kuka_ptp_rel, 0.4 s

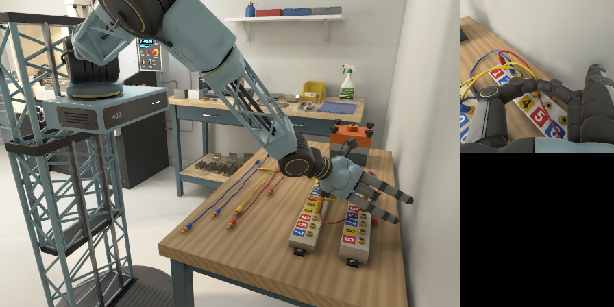R joints 39 71 44 105 140 23 -118, 876 87 958, 71 52 -48, 60 -80 1, 0, tips 0 -12 158, 30 104 173, 0 7 160, -30 98 175. Torso joints 650. Base. Camera 775 -762 1350, -32 88 -35, 94 34 0

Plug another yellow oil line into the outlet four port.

PTP_REL {A1 1.58, A2 -2.85, A3 1.37, A4 2.54, A5 1.23, A6 -0.67, A7 -0.21}
GRIP(14.9)
SET_thumb({thumb_x 0.0, thumb_y -29.7, thumb_z 11.6})
SET_index({index_x 0.0, index_y 12.4, index_z -9.3})
SET_middle({middle_x 0.0, middle_y 42.6, middle_z 20.9})
SET_ring({ring_x 0.0, ring_y 22.0, ring_z -14.5})
